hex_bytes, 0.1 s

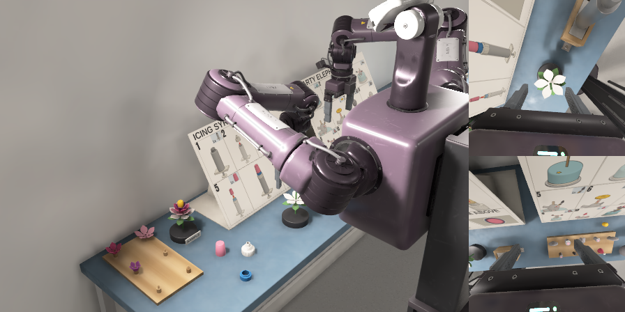R 319 726 1523, 0 100 0, 70 0 72, 110. L 140 806 1208, 0 100 1, 90 0 -44, 76. Base. Camera 922, -2 50 87, 100 3 0

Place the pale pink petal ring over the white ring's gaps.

80080080080080080000076C72E7947FF82F795501800800800
